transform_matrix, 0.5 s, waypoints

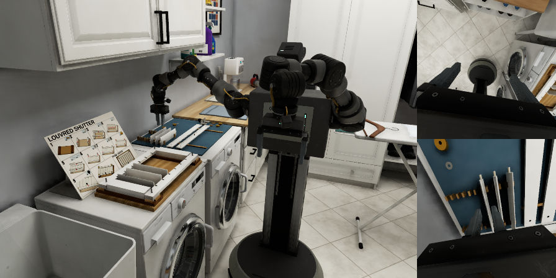R -90 -814 105, 0 0 -100, -3 100 0, 23. L 605 59 336, 0 0 -100, 0 -100 0, 110. Base. Camera 1396 180 692, -85 -38 -37, -41 91 0
right matrix: -0.999 -0.033 -0.003 -0.090 -0.033 0.999 -0.002 -0.814 0.003 -0.002 -1.000 0.105; gripper: 0.023
left matrix: 1.000 0.000 0.000 0.605 0.000 -1.000 0.000 0.059 0.000 0.000 -1.000 0.336; gripper: 0.110
base: 0.000 0.000 0.000

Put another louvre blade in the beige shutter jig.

right matrix: -1.000 -0.024 -0.002 -0.091 -0.024 1.000 0.000 -0.814 0.002 0.000 -1.000 0.044
